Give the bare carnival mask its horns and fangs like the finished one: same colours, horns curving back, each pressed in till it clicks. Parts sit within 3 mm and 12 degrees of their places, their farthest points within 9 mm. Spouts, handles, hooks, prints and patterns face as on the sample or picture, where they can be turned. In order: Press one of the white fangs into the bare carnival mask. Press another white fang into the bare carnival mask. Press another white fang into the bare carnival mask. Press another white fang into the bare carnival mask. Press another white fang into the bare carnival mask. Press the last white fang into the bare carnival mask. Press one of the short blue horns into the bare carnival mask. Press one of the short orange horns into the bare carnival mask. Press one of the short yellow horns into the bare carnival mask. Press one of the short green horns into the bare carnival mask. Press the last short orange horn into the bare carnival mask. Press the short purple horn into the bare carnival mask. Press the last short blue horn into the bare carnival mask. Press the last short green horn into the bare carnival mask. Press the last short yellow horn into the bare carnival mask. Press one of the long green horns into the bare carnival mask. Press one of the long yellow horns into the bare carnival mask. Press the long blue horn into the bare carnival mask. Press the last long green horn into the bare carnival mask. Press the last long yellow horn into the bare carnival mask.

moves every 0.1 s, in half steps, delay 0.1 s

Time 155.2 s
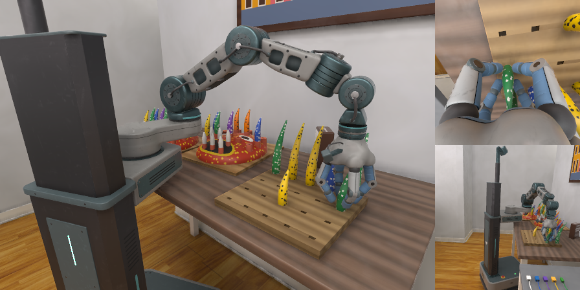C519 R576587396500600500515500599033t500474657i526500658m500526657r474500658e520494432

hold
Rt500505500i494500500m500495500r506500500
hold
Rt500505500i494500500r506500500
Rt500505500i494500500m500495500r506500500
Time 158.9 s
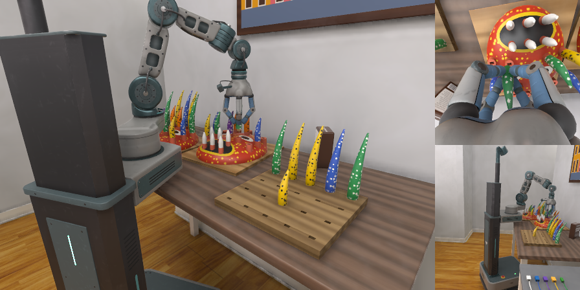C519 R519560504499600501507499600018t500482656i518500657m500519657r482500657e456464487

R499502502503500499500
hold
R501500498
hold
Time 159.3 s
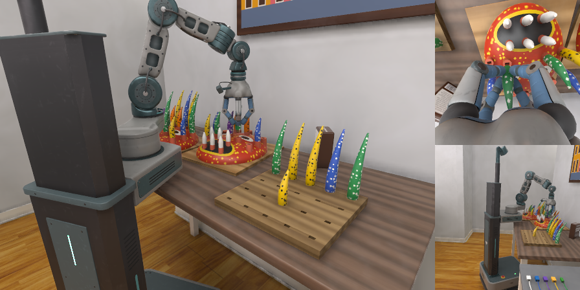C519 R518561505500600503507497600018t500482656i519500657m500519657r482500657e456464487

Rt500520489m500469479
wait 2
R500512500498502499500
R500524500498504499500
R499528502498504499500
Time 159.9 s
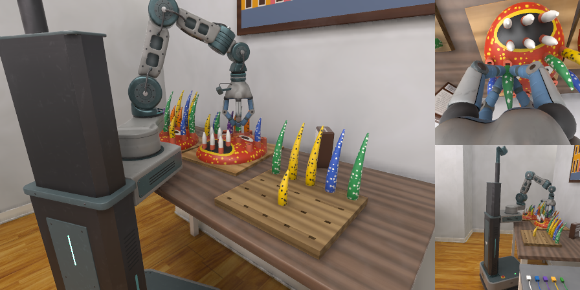C519 R519563504500600502508498600018t500482656i519500657m500519657r482500657e456464488

R499524502
R500518500
R500514500
R500512500
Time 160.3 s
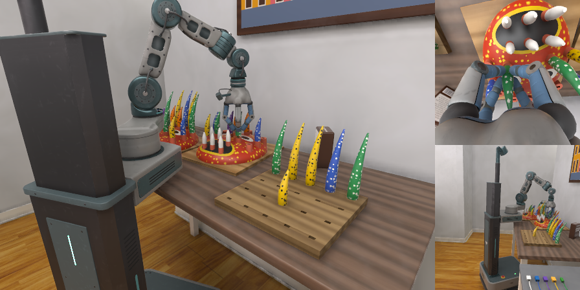C519 R519568505500600501509499600018t500482656i519500657m500519657r482500657e458465488

R500512500
R500514500
R500516500
R500518500
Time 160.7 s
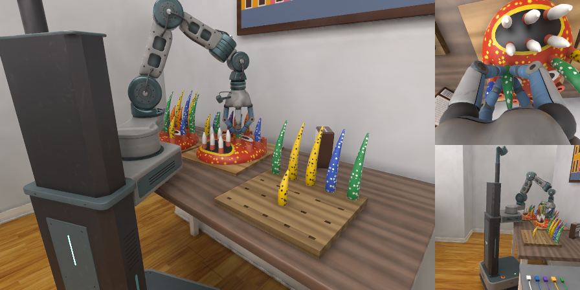C519 R519570505501600502509498600018t500482656i519500657m500519657r482500657e460466489

R500520500
R500520500
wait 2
R500508500
R500500500
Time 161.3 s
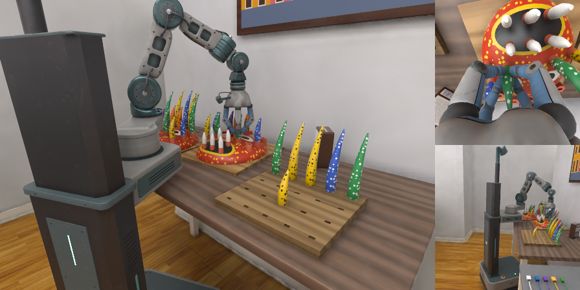C519 R519570505501600502509498600018t500482656i518500657m500519656r482500657e460466489

R501498498
Rt500516492i474500485m500476486r526500485
Rt500505498i491500496m500491496r509500496
R501500498t500499500i501500500m500501500r499500500
Rt500497500i503500500m500503500r497500500
R500494500t500495499i505500499m500504499r495500499
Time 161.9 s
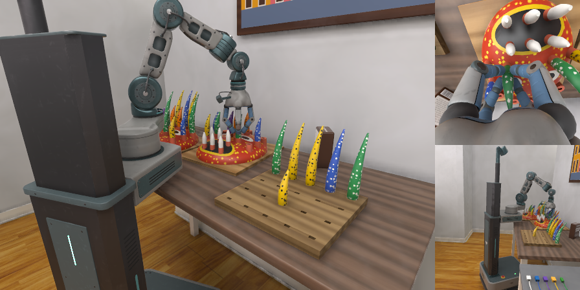C519 R519570505500600501509499600021t500480657i521500658m500521657r480500658e460466489

R500474500497500501500t500493500i506500499m500506499r493500499
R501448503t500495501m500505500r494500500
R503422504i503500500m500503501r497500500
R505406498
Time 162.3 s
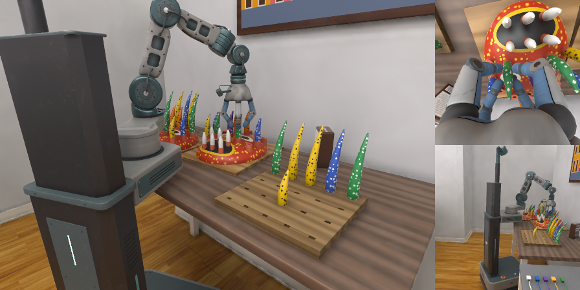C519 R519562505500600500509500600034t500474657i526500657m500526657r474500657e457465488

R512414481
R518434460
R526468430499498502500
R533498409
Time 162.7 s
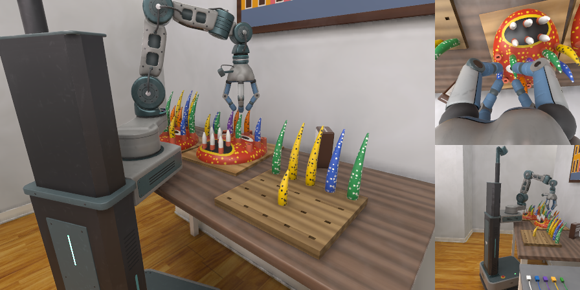C519 R522546499500600500509500600034t500473657i527500657m500527657r474500657e453462486

R534518398500498500500
R535524396500498500500
R535524396
R535524396498498499500e546512476
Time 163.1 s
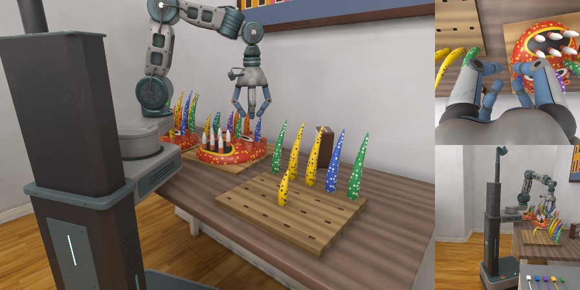C519 R529549477500600501507499600034t500473658i527500657m500527657r474500657e459462481

R535524396498496499500e548514473
R530524396e550514467
R531524395498498499500
R528524396
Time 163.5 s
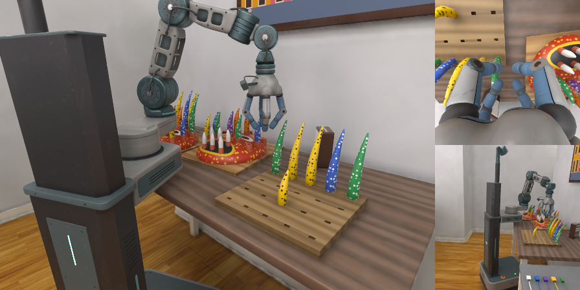C519 R536554454500600500505500600034t500473658i527500657m500527657r474500657e470465475

R526524396498498499500
R522526395
R517524392500498500500
R510524393
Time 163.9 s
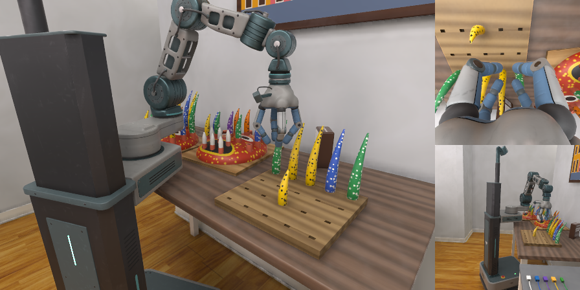C519 R542560431499600500503500600034t500473658i527500657m500527657r474500657e481468465

R500528394498498499500
R490536401
R489550425
R492562453
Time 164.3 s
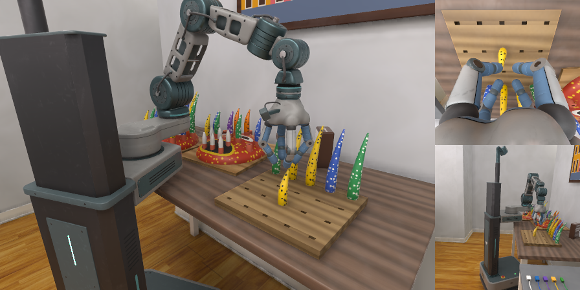C519 R541567409499600500502500600034t500473658i527500657m500527657r474500657e490472452

R495568479
R496564494
R496554498
R498542499
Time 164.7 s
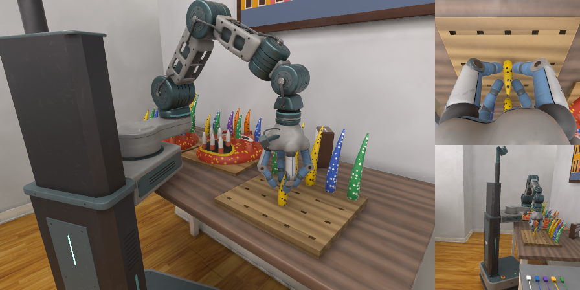C519 R540581405500600500502500600034t500473658i527500657m500527657r474500657e494477445

R500528500
R500518500
R499510502
hold
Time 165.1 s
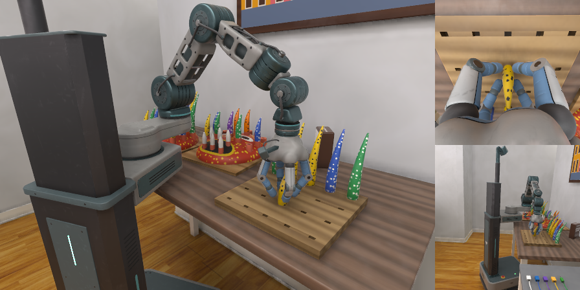C519 R540587405500600500502500600034t500473658i527500657m500527657r474500657e496479443

hold
hold
Rt500505500i496500500m500495500r504500500
hold
Rt500505500m500495500r504500500
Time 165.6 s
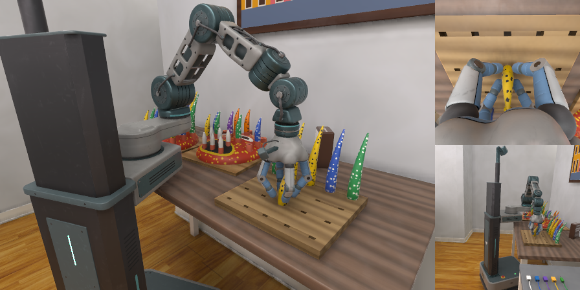C519 R540587405500600500502500600030t500476658i525500657m500525657r475500657e496480443

Rt500505500i496500500m500495500r504500500
R498500499t500505500i496500500m500495500r504500500
Rt500501500m500499500r504500501
Ri501500500r504500500
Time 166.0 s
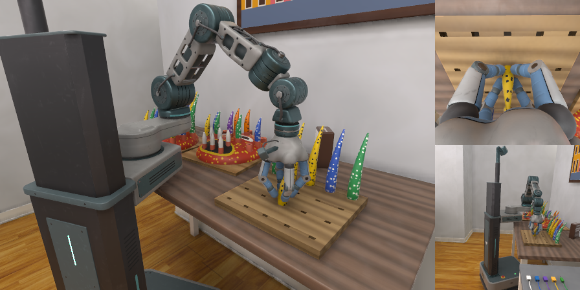C519 R540587405500600500502500600022t500480658i521500657m500521658r479500657e496479443

R500500500t500509495i489500494m500486493r511500494
Rt500518490i476500487m500474485r523500486
Rt500519490i474500485m500473484r524500485
R500490500t500516492i477500488m500475486r521500488
R500470500
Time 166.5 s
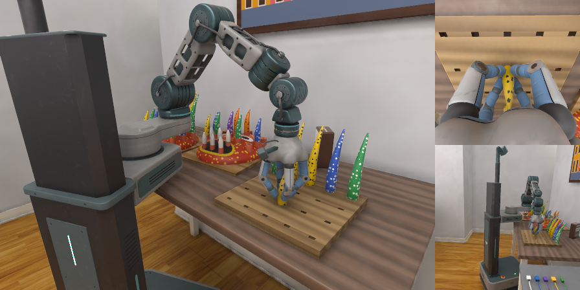C519 R540587405500600500502500600018t500482656i520500656m500520657r482500656e496479443

R496460512
R487462534
R477470558501498498500
R469472579
